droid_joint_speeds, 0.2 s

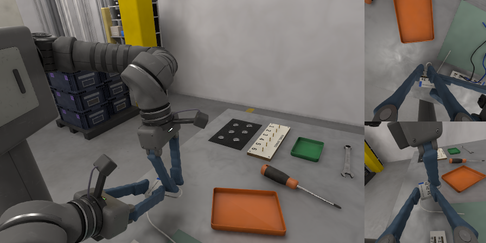R joints 28 55 -46 127 -114 42 -31, 457 -58 93, 34 84 -42, 93 -37 -1, 29. L joints 80 15 -81 99 -144 116 28, 502 -26 91, 12 -4 -99, -26 -97 1, 10. Camera 624 -430 458, -19 87 -44, 98 18 -8

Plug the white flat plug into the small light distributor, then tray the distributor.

[0.00, 0.00, 0.00, -0.01, 0.02, -0.01, -0.02, 0.84, 0.04, -0.05, -0.04, -0.07, -0.03, -0.01, -0.02, 0.95]
